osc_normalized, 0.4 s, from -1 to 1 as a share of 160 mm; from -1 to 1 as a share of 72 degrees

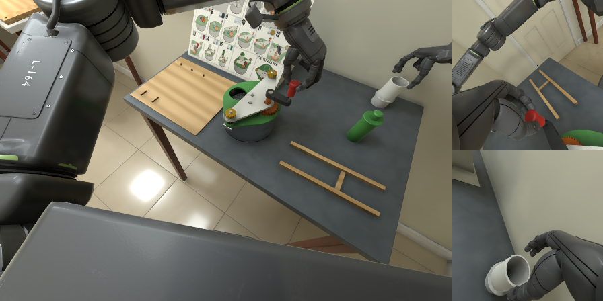R 688 -451 111, 0 0 -100, 98 20 0, 63, tips 13 2 104, 20 77 106, 5 77 105, -9 33 55, -18 33 50. L 477 -84 208, -2 0 -100, 42 91 -1, 16, tips 13 -25 105, 20 -53 105, 5 -54 105, -8 -35 47, -18 -35 43. Base. Head 10 60. Camera 121 10 487, 49 9 -87, 17 -98 0

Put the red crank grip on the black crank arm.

[0.000, 0.000, 0.000, 0.000, 0.000, 0.000, -0.56, 0.000, 0.000, 0.000, 0.000, 0.000, 0.000, 0.000, 0.000, 0.000, 0.000, 0.000, 0.000, 0.000, 0.000, 0.000, -0.001, 0.003, -0.088, 0.000, 0.000, 0.000, 0.97, 0.000, 0.000, 0.000, 0.000, 0.000, 0.000, 0.000, 0.000, 0.000, 0.000, 0.000, 0.000, 0.000, 0.000, 0.000, 0.000, 0.000, 0.000, 0.000, 0.000]
